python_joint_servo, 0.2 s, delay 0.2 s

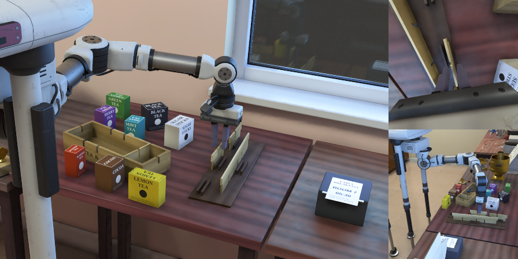R joints -23 96 96 86 83 84 108, 781 -197 65, -1 -1 -100, -16 99 -1, 19. Torso joints 565. Base. Camera -507 -817 750, 80 44 -41, 50 -86 5
arm.servo_j([-0.395, 1.673, 1.674, 1.493, 1.454, 1.473, 1.892])
arm.gripper.move(0.019)
torso.move(0.565)
base.move(0.000, 0.000, 0.000)

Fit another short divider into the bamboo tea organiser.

arm.servo_j([-0.394, 1.656, 1.690, 1.494, 1.470, 1.456, 1.890])
arm.gripper.move(0.009)
